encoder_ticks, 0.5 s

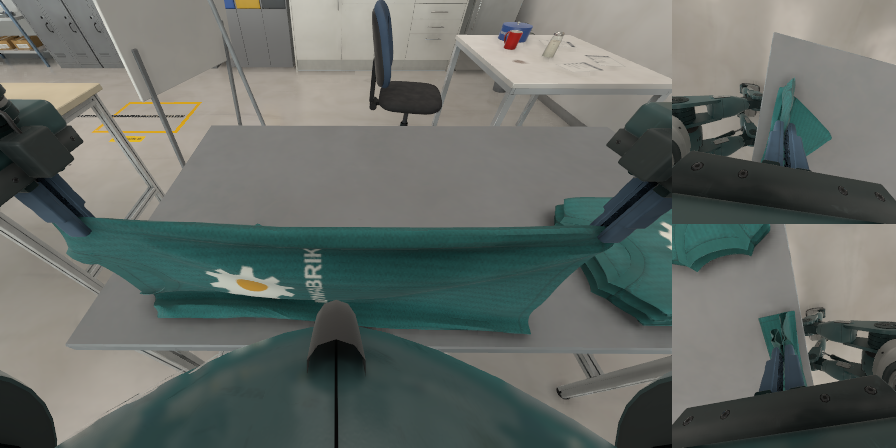R joints 128 79 -101 128 -66 107 143, 297 -316 1038, -4 1 -100, -100 1 4, 5. L joints 129 76 -103 128 -66 105 143, 307 305 1036, -2 0 -100, 100 0 -2, 4. Torso joints 336. Base. Head 0 49. Camera 108 0 1261, 66 0 -75, 0 -100 0
3501,2951,904,3510,1300,3268,3670,5,3517,2918,874,3506,1292,3238,3680,4,336,0,0,2048,2048,2602

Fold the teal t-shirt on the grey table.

3487,2890,823,3429,1279,3228,3626,6,3459,2859,846,3423,1271,3212,3640,0,336,0,0,2048,2048,2601
